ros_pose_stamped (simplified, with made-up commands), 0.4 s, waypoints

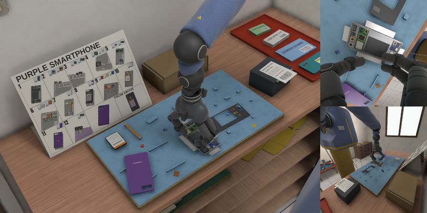R 595 28 53, 1 1 -100, -98 -19 -1, 40, tips 0 -32 160, 15 30 161, -15 30 161. Camera -45 645 1034, 58 -45 -68, -67 -74 -8
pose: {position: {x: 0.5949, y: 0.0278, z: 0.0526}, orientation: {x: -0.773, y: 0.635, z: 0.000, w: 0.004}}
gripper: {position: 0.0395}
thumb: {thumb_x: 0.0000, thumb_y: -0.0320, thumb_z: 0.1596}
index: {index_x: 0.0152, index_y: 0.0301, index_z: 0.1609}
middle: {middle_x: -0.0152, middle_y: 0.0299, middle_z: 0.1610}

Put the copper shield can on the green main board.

pose: {position: {x: 0.5473, y: 0.1355, z: 0.0488}, orientation: {x: -0.886, y: 0.463, z: 0.000, w: 0.002}}
gripper: {position: 0.0258}
thumb: {thumb_x: 0.0000, thumb_y: -0.0263, thumb_z: 0.1583}
index: {index_x: 0.0152, index_y: 0.0210, index_z: 0.1602}
middle: {middle_x: -0.0152, middle_y: 0.0207, middle_z: 0.1603}
